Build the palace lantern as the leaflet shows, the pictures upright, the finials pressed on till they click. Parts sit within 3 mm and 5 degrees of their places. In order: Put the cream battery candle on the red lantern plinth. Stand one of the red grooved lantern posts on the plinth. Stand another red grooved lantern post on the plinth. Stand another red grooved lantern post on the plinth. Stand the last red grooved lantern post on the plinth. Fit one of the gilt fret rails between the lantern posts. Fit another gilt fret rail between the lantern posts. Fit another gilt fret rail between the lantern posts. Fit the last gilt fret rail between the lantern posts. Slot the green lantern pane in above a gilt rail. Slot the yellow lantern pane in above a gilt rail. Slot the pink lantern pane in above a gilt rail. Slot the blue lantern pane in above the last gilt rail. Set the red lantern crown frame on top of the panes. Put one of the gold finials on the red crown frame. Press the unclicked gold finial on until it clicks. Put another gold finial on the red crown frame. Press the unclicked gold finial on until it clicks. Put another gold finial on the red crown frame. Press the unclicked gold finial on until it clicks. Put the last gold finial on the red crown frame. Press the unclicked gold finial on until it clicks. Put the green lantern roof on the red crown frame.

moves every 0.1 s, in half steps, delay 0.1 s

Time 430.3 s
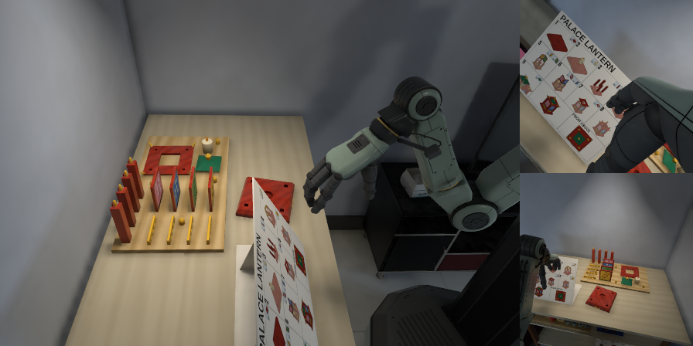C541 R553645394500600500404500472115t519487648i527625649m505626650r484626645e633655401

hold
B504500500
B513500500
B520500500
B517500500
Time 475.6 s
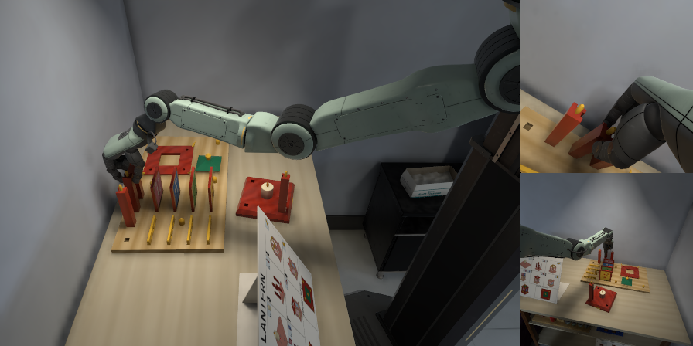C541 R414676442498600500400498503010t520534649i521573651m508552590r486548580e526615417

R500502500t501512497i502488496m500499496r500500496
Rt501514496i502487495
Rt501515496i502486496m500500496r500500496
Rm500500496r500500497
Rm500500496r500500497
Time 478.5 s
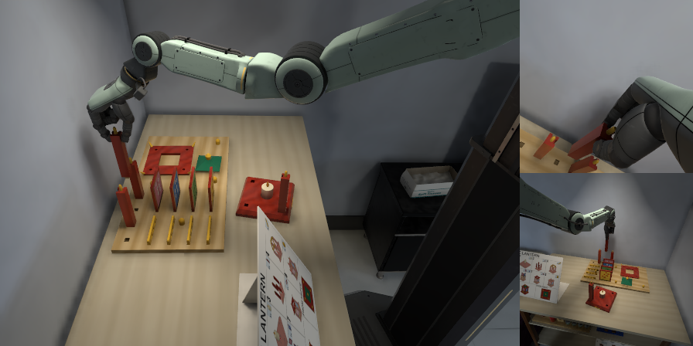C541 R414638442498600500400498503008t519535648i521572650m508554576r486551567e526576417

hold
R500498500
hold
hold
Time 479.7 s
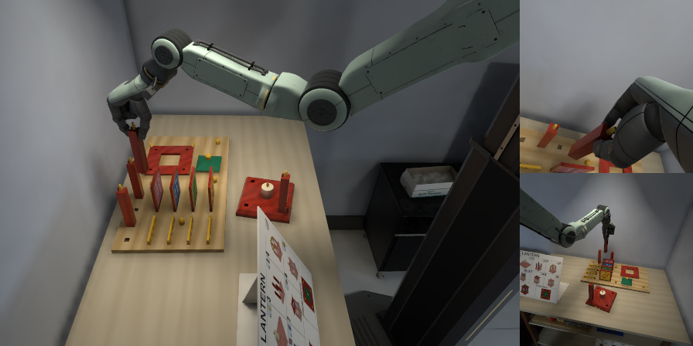C541 R431637443498600500408498538008t519536648i521572650m508554576r486551567e541595410

R563510503501538497500
R563510503501538497500
R563510503499538498500
R563510503499538498500
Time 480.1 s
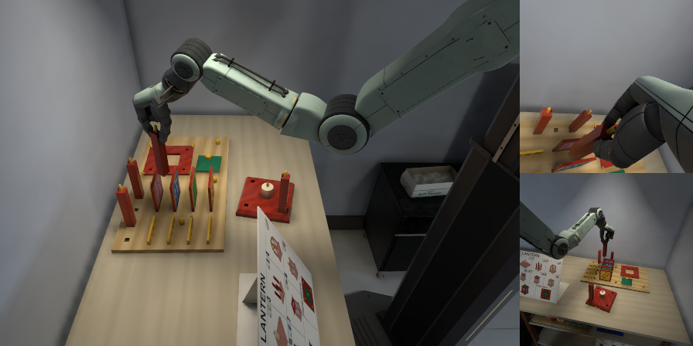C541 R445639444498600501423498563008t519536648i521572650m508554576r486551567e551604405

R563510505501538497500
R563510503501538497500
R563510503499538498500
R563510503499538498500
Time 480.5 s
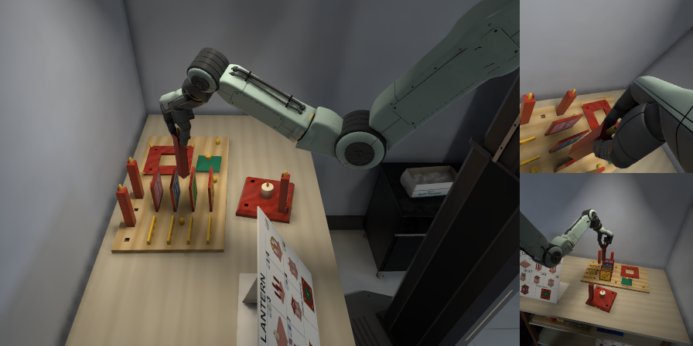C541 R457641445498600501441498581008t519536648i521572650m508554576r486551567e559610401

R563510505501538497500
R562510505501538497500
R561508503499538498500
R563508503499538498500t503514496
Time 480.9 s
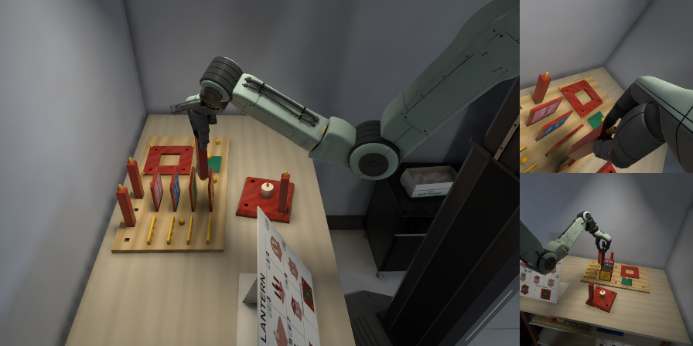C541 R471643446498600501467498594008t519536648i521572650m508554576r486551567e566614398

R563510503499538496500
R563514503499538496500
R562516505499538498500
R563528505499538498500
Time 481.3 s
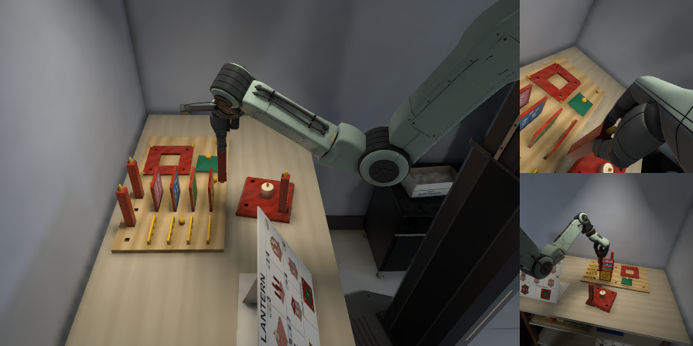C541 R485646446499600501495499600008t521536648i521572650m508554576r486551567e571616396

R561540503501538497500
R555562504501532497500
R543580501499526498500
R526576501499516498500
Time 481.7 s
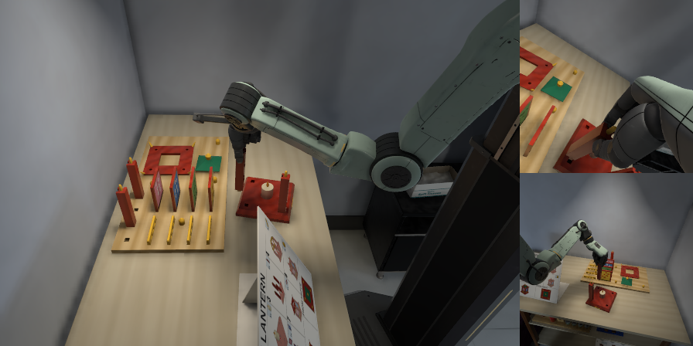C541 R497659447500600501520499598008t521536648i521572650m508554576r486551567e577618395

R511560500
R503536501500502500500
hold
hold
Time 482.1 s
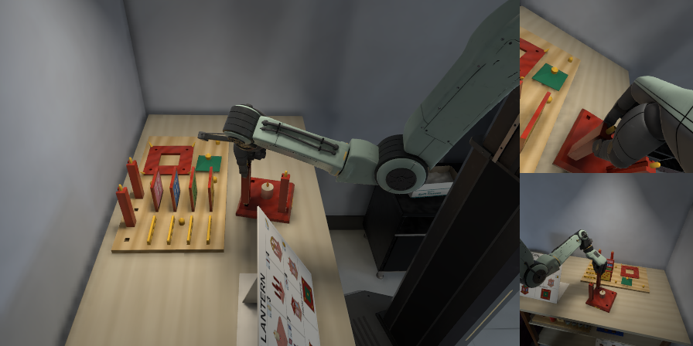C541 R498668447500600501523499597008t521536648i521572650m508554576r486551567e578619395

hold
R503500497501494497500
R505502496503490497500
R504504499
